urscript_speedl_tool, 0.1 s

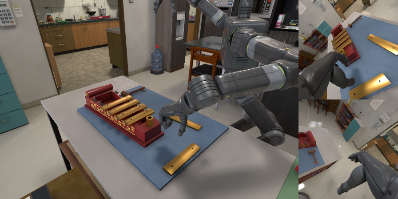R 93 54 1172, 0 100 0, -96 0 27, 96, tips 15 -12 123, 21 106 124, 4 106 125, -13 107 122, -28 104 102. L 83 408 510, -1 100 0, 68 1 -73, 46, tips 15 -16 125, 24 -77 126, 7 -77 126, -10 -41 66, -21 -39 60. Base. Camera 532, -1 49 87, 100 1 0

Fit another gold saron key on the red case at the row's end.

speedl(in_tool([0.000, 0.000, 0.000, 0.00, 0.00, 0.00]), a=5) # right
rq_move(0) # right
set_thumb([0.000, 0.000, 0.000]) # right
set_index([0.000, 0.000, 0.000]) # right
set_middle([0.000, 0.000, 0.000]) # right
set_ring([0.000, 0.000, 0.000]) # right
set_little([0.000, 0.000, 0.000]) # right
speedl(in_tool([0.002, 0.132, 0.147, 0.00, 0.00, 0.00]), a=5) # left
rq_move(132) # left
set_thumb([0.000, 0.000, 0.000]) # left
set_index([0.000, 0.000, 0.000]) # left
set_middle([0.000, 0.000, 0.000]) # left
set_ring([0.000, 0.000, 0.000]) # left
set_little([0.000, 0.000, 0.000]) # left
set_base([0.000, 0.000, 0.00])
